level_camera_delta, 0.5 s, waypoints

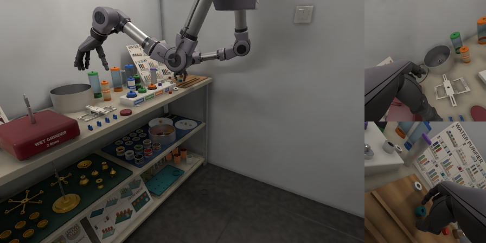R -26 403 1591, 0 97 23, -92 -9 39, 24, tips 15 19 125, 23 73 126, 5 44 68, -11 40 62, -27 39 55. L -386 187 986, 0 100 0, 94 0 -34, 96, tips 15 12 123, 26 -105 124, 5 -106 125, -16 -106 122, -40 -102 103. Base. Camera 1252, -1 42 91, 100 3 0

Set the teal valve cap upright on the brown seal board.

R500487500510502496501t500499500i500500500m500500505r500500503l500499505 B500500500
